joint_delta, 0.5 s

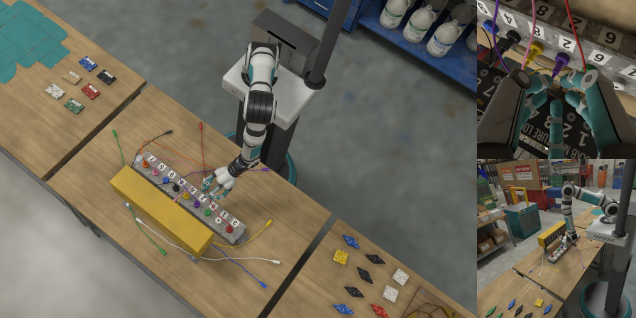R joints -32 57 131 51 -51 -64, 482 82 142, 66 -30 -69, 58 78 21, 27, tips 0 -22 147, 21 -7 146, 13 17 147, -13 18 147, -21 -7 146. Torso joints 935. Base. Camera 1022 525 1965, -37 -22 -90, -61 79 6

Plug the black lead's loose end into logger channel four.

R460406600590482622501t500500500i500500501m500500500r500500500l500500501 B500500500
